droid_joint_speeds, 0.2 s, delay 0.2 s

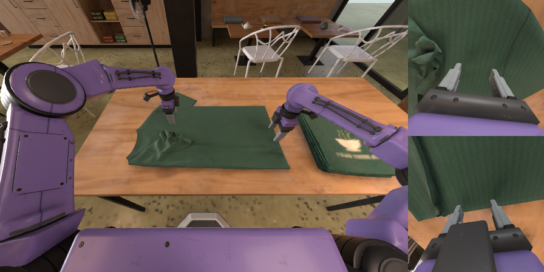R joints 94 66 84 101 -55 -106 -22, 507 -332 35, 0 0 -100, 100 0 0, 65. L joints 122 11 31 71 -16 -73 -41, 606 157 39, 0 0 -100, 100 0 0, 65. Torso joints 636. Base. Head 0 54. Camera 123 0 542, 58 0 -81, 0 -100 0

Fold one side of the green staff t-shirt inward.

[0.00, 0.00, 0.00, 0.00, 0.00, 0.00, 0.00, 0.31, 0.11, 0.08, 0.04, 0.14, -0.05, -0.03, -0.18, 0.35, 0.000, 0.000, 0.000, 0.00, 0.00, 0.00]
